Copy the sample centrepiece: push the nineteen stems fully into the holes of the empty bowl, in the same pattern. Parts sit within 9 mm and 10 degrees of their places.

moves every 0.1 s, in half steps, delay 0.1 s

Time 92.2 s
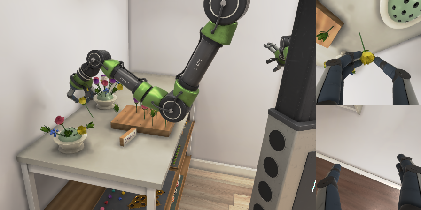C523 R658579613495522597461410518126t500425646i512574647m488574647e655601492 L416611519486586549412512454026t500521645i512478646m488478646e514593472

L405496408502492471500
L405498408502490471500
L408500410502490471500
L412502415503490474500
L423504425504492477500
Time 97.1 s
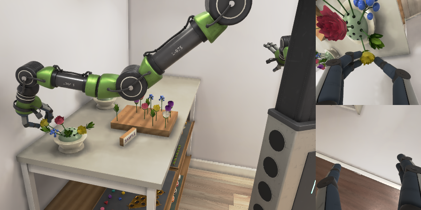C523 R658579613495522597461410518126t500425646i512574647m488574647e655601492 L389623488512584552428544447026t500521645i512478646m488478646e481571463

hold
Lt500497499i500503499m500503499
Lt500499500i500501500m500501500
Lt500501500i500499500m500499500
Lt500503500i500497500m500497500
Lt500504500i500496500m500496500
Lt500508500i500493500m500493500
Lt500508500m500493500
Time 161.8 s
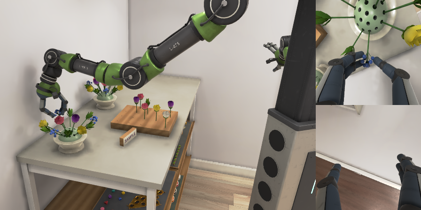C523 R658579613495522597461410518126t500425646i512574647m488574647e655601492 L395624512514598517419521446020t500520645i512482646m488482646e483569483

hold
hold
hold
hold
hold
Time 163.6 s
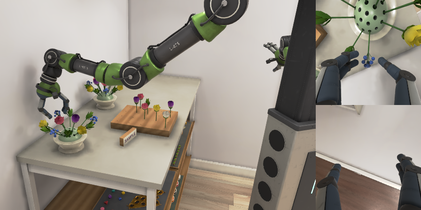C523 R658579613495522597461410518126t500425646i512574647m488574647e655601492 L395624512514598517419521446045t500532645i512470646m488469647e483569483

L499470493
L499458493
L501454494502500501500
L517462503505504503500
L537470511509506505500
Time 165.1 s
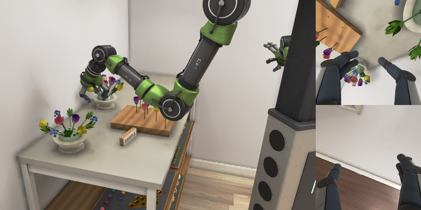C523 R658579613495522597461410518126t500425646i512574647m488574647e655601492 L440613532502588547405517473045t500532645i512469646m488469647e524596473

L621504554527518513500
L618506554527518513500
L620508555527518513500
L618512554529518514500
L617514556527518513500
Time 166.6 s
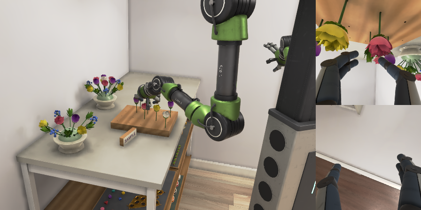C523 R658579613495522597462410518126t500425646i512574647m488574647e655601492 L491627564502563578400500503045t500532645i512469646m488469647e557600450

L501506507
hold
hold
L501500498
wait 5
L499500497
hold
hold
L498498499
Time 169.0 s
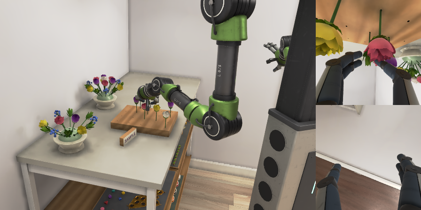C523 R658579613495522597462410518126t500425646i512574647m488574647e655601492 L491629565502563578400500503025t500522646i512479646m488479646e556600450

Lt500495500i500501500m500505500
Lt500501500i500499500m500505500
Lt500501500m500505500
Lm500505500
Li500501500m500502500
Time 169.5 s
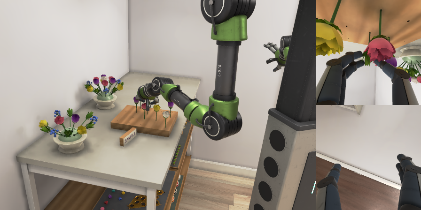C523 R658579613495522597462410518126t500425646i512574647m488574647e655601492 L491629565502563578400500503022t500521646i512478647m488485647e556600450

Lt500495498i500503499m500501499
hold
Li500503499m500502499
L501486498t500496499
L501470498i500504499m500504499
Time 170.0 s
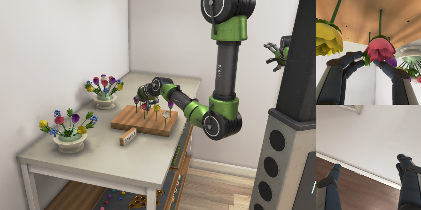C523 R658579613495522597462410518126t500425646i512574647m488574647e655601492 L491628565502563578400500503020t500520645i512479647m488485646e556600450

L501452498t500496499
L499442497
L490446492499498497500
L477456483497496496500
L453466469495494493500
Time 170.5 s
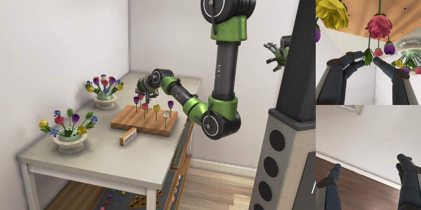C523 R658579613495522597462410518126t500425646i512574647m488574647e655601492 L489618564502563577400501502020t500519645i512479647m488485646e555601452

L430474457493492487500
L408478444491488483500
L394480436489486483500
L387482432487484482500i500504499
L383484430487484482500
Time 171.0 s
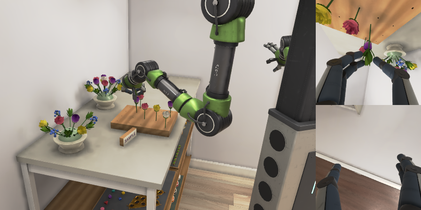C523 R658579613495522597462410518126t500425646i512574647m488574647e655601492 L470613553503568573401513493020t500519645i512479647m488485646e548601461

L384486429488484480500t500495499
L384488429488484480500i500505499m500504499
L384490429487484479500
L384490429486484481500t500496499i500504499m500503499
L383490430486484481500m500504499
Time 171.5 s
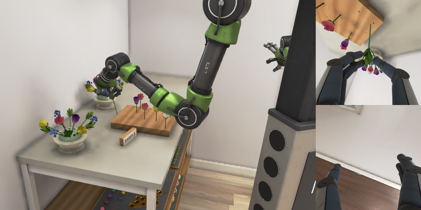C523 R658579613495522597461410518126t500425646i512574647m488574647e655601492 L444611537506574567406527479020t500519645i512480647m488486646e529598469

L384490429487484482500t500495498i500505498
L384492429487484482500t500494498m500505498
L384494429487484482500
L383494430486484481500
L384494429486484481500
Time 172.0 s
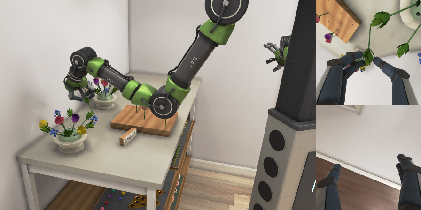C523 R658579613495522597461410518126t500425646i512574647m488574647e655601492 L420610524510578562413537467019t500519645i512480646m488486646e510591471

L388496431487484482500m500504499
L391498433487484482500
L402500438488484484500
L413502447490486485500
L429508456492488489500
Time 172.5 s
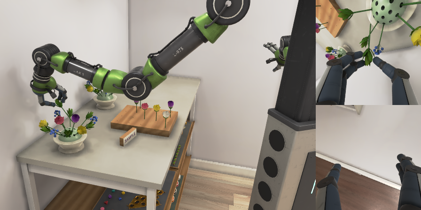C523 R658579613495522597461410518126t500425646i512574647m488574647e655601492 L393610508516582555425547453019t500519645i512480646m488486646e482571470

L441510462493492492500
L458514472494494494500
L474516481496496495500
L490514490t500495499i500505499
Lt500496499i500504499m500503499
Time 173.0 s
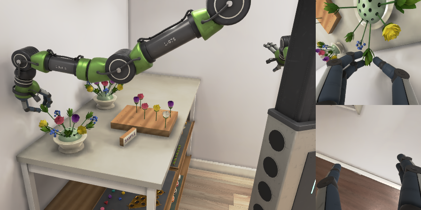C523 R658579613495522597461410518126t500425646i512574647m488574647e655601492 L384614502518583553430549448019t500519645i512480646m488486646e472558469

L501502498
hold
hold
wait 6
L505496498
hold
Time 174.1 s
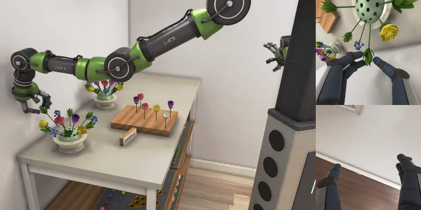C523 R658579613495522597461410518126t500425646i512574647m488574647e655601492 L384615502518583553430549448019t500519645i512480646m488486646e472558470

L505496498
hold
hold
L508504498
L513510498
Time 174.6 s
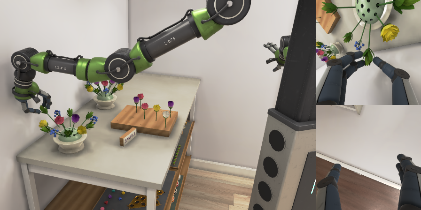C523 R658579613495522597461410518126t500425646i512574647m488574647e655601492 L384614502518583553430549448019t500519645i512480646m488486646e472558470

L515512497
L515510497
L514510496
L514510496
L515514494499500497500
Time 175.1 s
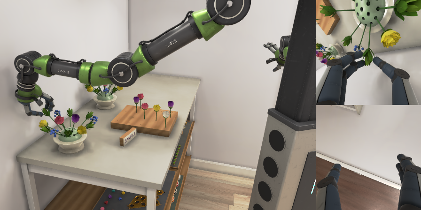C523 R658579613495522597461410518126t500425646i512574647m488574647e655601492 L387618502518583553430549448019t500519645i512480646m488486646e475562469

L515516494498500495500
L517518494498500495500
L517518494498500495500
L515512494
hold
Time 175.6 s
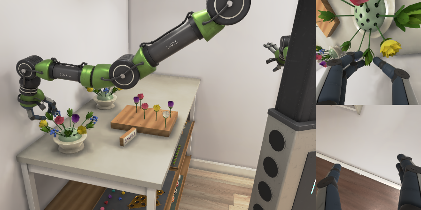C523 R658579613495522597461410518126t500425646i512574647m488574647e655601492 L390622501521583552432551447019t500519645i512480646m488486646e476564469

hold
hold
hold
hold
hold
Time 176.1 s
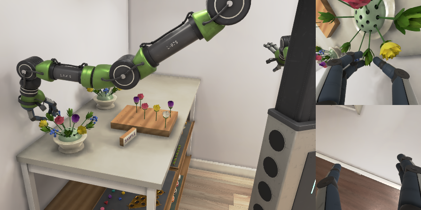C523 R658579613495522597461410518126t500425646i512574647m488574647e655601492 L390622501521583552432551447019t500519645i512480646m488486646e476564469

hold
hold
hold
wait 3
Lt500497500i500503500
Lt500499500i500501500m500501500
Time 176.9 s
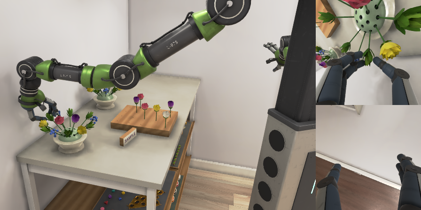C523 R658579613495522597461410518126t500425646i512574647m488574647e655601492 L390622501521583552432551447019t500519645i512480646m488486646e476564469

Lt500501500i500499500m500499500
Lt500502500i500498500m500498500
Lt500503500i500496500m500496500
Lt500504500i500495500m500495500
Lt500510500i500489500m500485500
Li500493500
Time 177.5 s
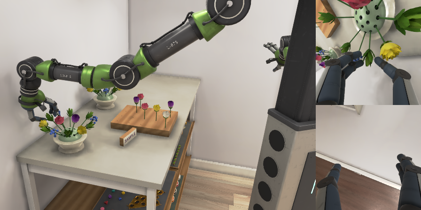C523 R658579613495522597461410518126t500425646i512574647m488574647e655601492 L390622501521583552432551447028t500524646i512475647m488482647e476564469

hold
hold
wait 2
L502494497
L499482490
L496468482
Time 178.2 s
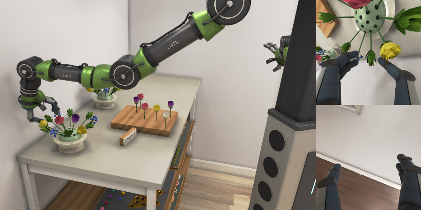C523 R658579613495522597461410518126t500425646i512574647m488574647e655601492 L390622500521583552432551447045t500532646i512469647m488469647e476564469

L497454477
L503446479499500502500
L523446492498504503500
L546452507496510507500
L573462525496516511500
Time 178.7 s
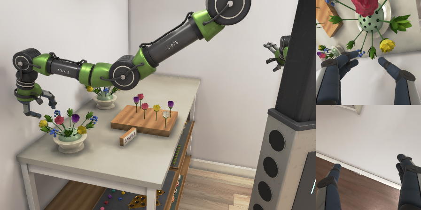C523 R658579613495522597461410518126t500425646i512574647m488574647e655601492 L391612497520583551431549447045t500532646i512469647m488469647e478567468

L591468534495520513500
L608476544494522515500
L619480550493524517500
L624486553491524516500
L626488554491526516500
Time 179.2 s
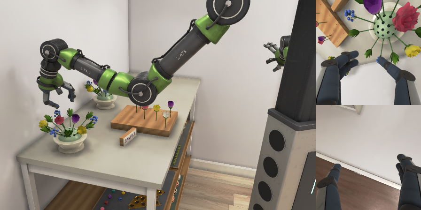C523 R658579613495522597461410518126t500425646i512574647m488574647e655601492 L412607506517588544418538456045t500532646i512469647m488469647e497584471

L626492557491526516500
L626494557493526517500
L626496557493526517500
L626498557493526517500
L626500557492524518500
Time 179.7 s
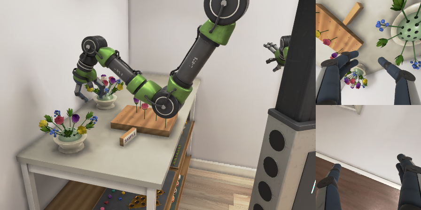C523 R658579613495522597461410518126t500425646i512574647m488574647e655601492 L439605518513593535407523471045t500532646i512469647m488469647e519594474

L626500557492524518500
L626502557493524517500
L625504556491526516500
L625506556491526516500
L624508557493524517500
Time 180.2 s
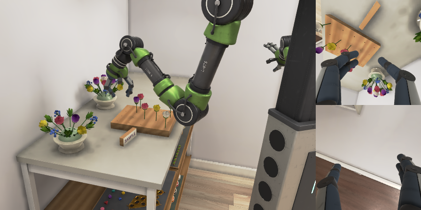C523 R658579613495522597461410518126t500425646i512574647m488574647e655601492 L467606531505596526401508489045t500532646i512469647m488469647e537599471

L624508557493524517500
L624510557493524517500
L624512557491526516500
L622516556493524517500
L620520555493524517500
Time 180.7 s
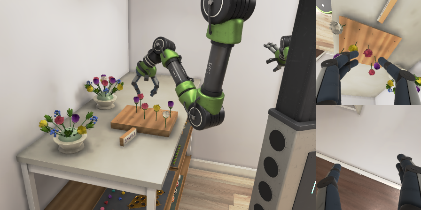C523 R658579613495522597462410518126t500425646i512574647m488574647e655601492 L494609544496598520400495507045t500532646i512469647m488469647e547601466

L614524554494522515500
L603528550493522512500
L589530542494518510500
L567538532495514509500
L548544525497510505500
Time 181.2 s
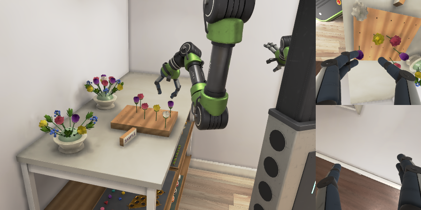C523 R658579613495522597462410518126t500425646i512574647m488574647e655601492 L517615555488598516404484523045t500532646i512469647m488469647e550601465

L525548516498506503500
L509546509
L497542505
L495534502
L497522501
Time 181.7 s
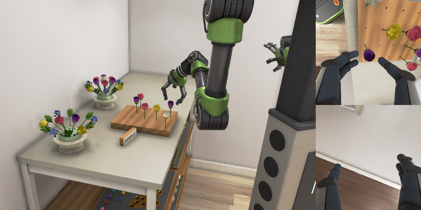C523 R658579613495522597462410518126t500425646i512574647m488574647e655601492 L521625559486598515405482527045t500532646i512469647m488469647e550601464

hold
hold
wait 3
L498498499
L497500498
L497500498
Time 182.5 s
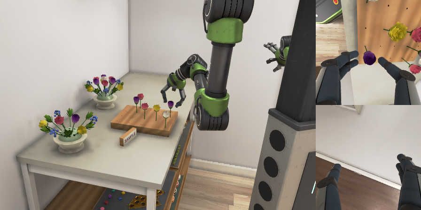C523 R658579613495522597462410518126t500425646i512574647m488574647e655601492 L521627559486598515405482527045t500532646i512469647m488469647e550601464

hold
hold
hold
Lt500494500i500505500m500505500
hold
Li500505500m500505500
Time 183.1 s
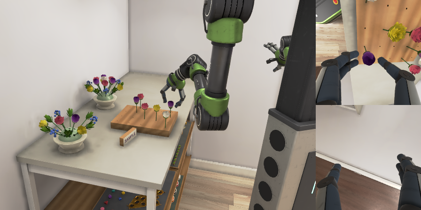C523 R658579613495522597462410518126t500425646i512574647m488574647e655601492 L520627559486598515405482527039t500528646i512472647m488472647e550601463

Lt500494500i500505500m500505500
Lt500494500i500505500m500505500
Lt500494500i500505500m500505500
Lt500494500i500505500m500505500
Lt500494500i500505500m500505500
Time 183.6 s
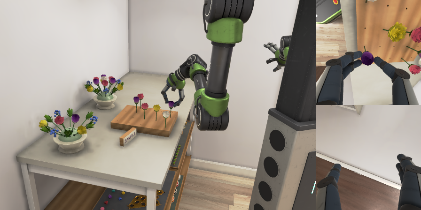C523 R658579613495522597462410518126t500425646i512574647m488574647e655601492 L520627559486598515405482527024t500520646i512479647m488479647e550601463

Lt500494500i500505500m500505500
Lt500500499i500500499m500502500
Lt500496498i500503499m500502499
Lt500492497i500506498m500505498
L499490497t500494498i500505499m500503499
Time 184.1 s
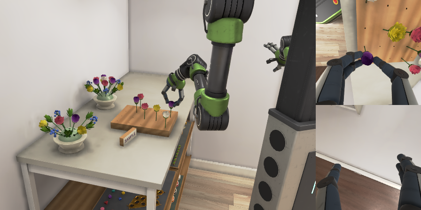C523 R658579613495522597462410518126t500425646i512574647m488574647e655601492 L520627559486598515405482527021t500518646i512480647m488481647e550601463

L499474497
L499454497
L500440500
L498428499
L497416496
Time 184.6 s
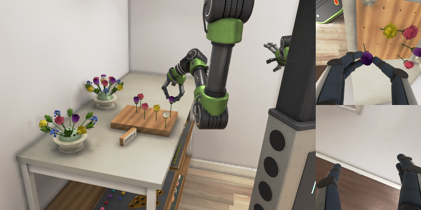C523 R658579613495522597462410518126t500425646i512574647m488574647e655601492 L520617559486598515405482527020t500517645i512479647m488481647e550601467

L485406489501498498500
L471402482499496497500
L448406471498492495500
L427416459499486493500
L407432448499484490500
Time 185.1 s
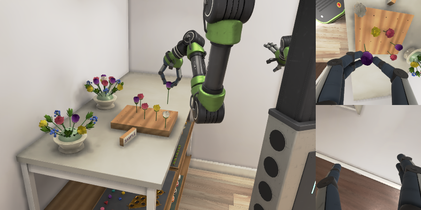C523 R658579613495522597462410518126t500425646i512574647m488574647e655601492 L512597555488598514404485523020t500517645i512479647m488481647e547599477

L395448442499482490500
L390462439497480489500
L386474437497480489500t500495498i500506498m500504498
L385480439499480490500t500494498m500505498
L385488436499480490500t500496499m500504499
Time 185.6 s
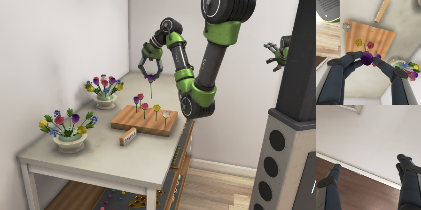C523 R658579613495522597462410518126t500425646i512574647m488574647e655601492 L488589542495599512401494509020t500517645i512480647m488481646e537597482

L385492436499478490500
L385496436497478489500t500495498
L385500436497478489500t500493498m500504499
L385502436498480492500
L385504436498480492500t500494498
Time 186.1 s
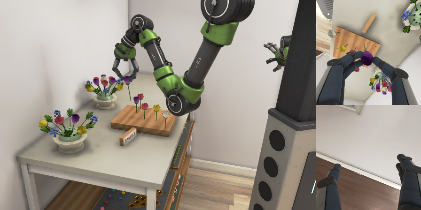C523 R658579613495522597461410518126t500425646i512574647m488574647e655601492 L462588528502599510400503492020t500517645i512480647m488481646e523594483

L385506436499480490500i500506498
L385508436499480490500t500494498
L385512436499480490500
L386514437499480490500m500505498
L386514437497480489500
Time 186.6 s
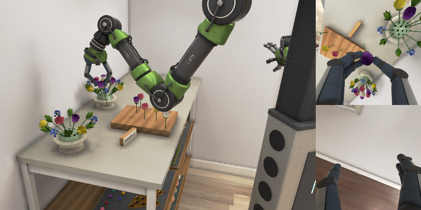C523 R658579613495522597461410518126t500425646i512574647m488574647e655601492 L439590516509599510403511479020t500517645i512480647m488481646e511589482

L388516438498480492500
L388518438498480492500
L391520437498480492500
L394522439498480492500
L404522447498482492500
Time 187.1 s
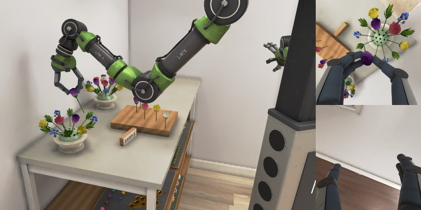C523 R658579613495522597461410518126t500425646i512574647m488574647e655601492 L412595501517598510409519463020t500517645i512480646m488481646e491577478

L416522453499484493500
L432520462498488495500
L446522470499490497500
L461522476498492499500
L475522484500494500500
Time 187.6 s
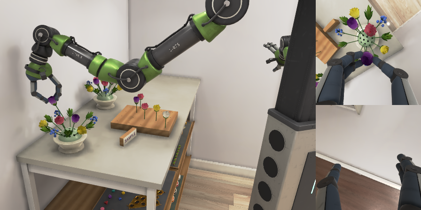C523 R658579613495522597461410518126t500425646i512574647m488574647e655601492 L396601493521597511414524454020t500517645i512480646m488481646e480567475

L487518490t500495498m500503499
Lt500496499i500505499
hold
hold
hold
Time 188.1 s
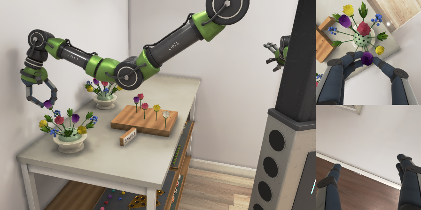C523 R658579613495522597461410518126t500425646i512574647m488574647e655601492 L394604492521597511415523453020t500518646i512480647m488481646e479567475

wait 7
L505496498
hold
hold
hold
L506500494
L509504489
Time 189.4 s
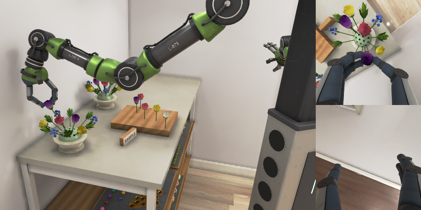C523 R658579613495522597461410518126t500425646i512574647m488574647e655601492 L394603492521597511415523453020t500518646i512480647m488481646e480567475

L513514489
L514520492
L514522496
L512516500
L509512500
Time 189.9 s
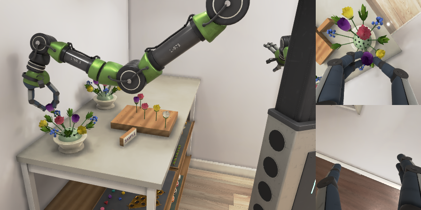C523 R658579613495522597461410518126t500425646i512574647m488574647e655601492 L396607490521597511415523453020t500518646i512480647m488481646e482570474

L511512501
L511516501
L512518502
L513520501
L513520501
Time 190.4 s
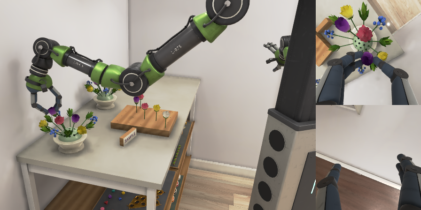C523 R658579613495522597461410518126t500425646i512574647m488574647e655601492 L398611491520597511415523453020t500518646i512480647m488481646e484572474

L509514500
L507508499
hold
Lm500502500
hold
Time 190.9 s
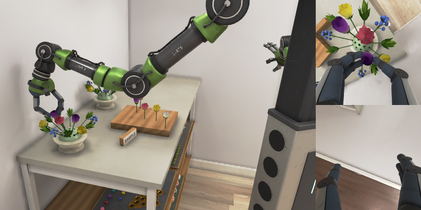C523 R658579613495522597461410518126t500425646i512574647m488574647e655601492 L399614491520597511415523453020t500518646i512480647m488481646e485573474

hold
hold
hold
hold
hold
hold
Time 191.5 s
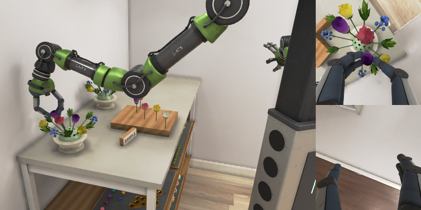C523 R658579613495522597461410518126t500425646i512574647m488574647e655601492 L399614491520597511415523453020t500518646i512480647m488481646e485573474

hold
hold
hold
hold
hold
Li500504499
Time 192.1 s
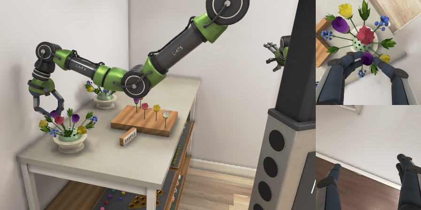C523 R658579613495522597461410518126t500425646i512574647m488574647e655601492 L399614491520597511415523453020t500518646i512480647m488481646e485573474

Lt500498500i500502500m500501500
Lt500501500i500499500m500499500
Lt500502500i500498500m500498500
L503498499t500503500i500497500m500497500
Lt500504500i500496500m500496500
Lt500510500i500491500m500490500
Lt500511500
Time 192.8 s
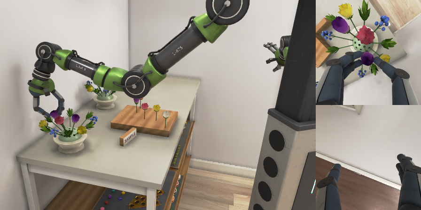C523 R658579613495522597461410518126t500425646i512574647m488574647e655601492 L399614491521597511415523453028t500522646i512476647m488478647e485573474

hold
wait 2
Lm500499500
hold
L499486497
L496468495
